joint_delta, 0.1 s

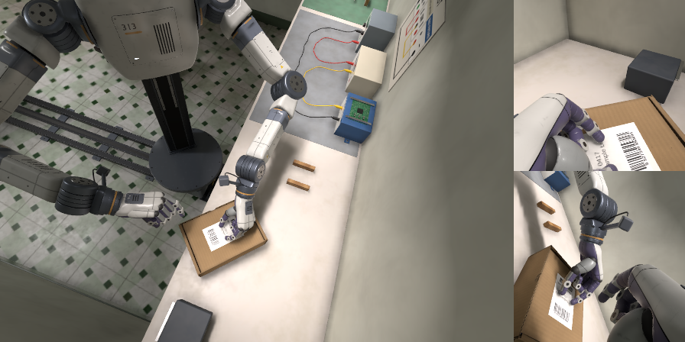R joints 66 53 -73 100 107 -33 -64, 590 -117 1000, 45 28 -85, 5 94 34, 42, tips 15 8 124, 15 86 126, 7 44 74, -10 40 66, -21 39 60. L joints 56 30 -72 83 42 -37 77, 659 23 894, 6 -62 -78, -100 -8 -1, 16, tips 15 -25 124, 15 -69 126, 6 -43 75, -10 -40 66, -22 -39 60. Torso joints 730. Base. Camera 831 -33 1720, -36 26 -90, 39 91 10

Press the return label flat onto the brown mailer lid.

R500508505505507493498506t500496500i500503500m500499500r500500500l500500499 L500497496492507499495501t500500500i498499500m500500499r500500500l500500500 B500500500
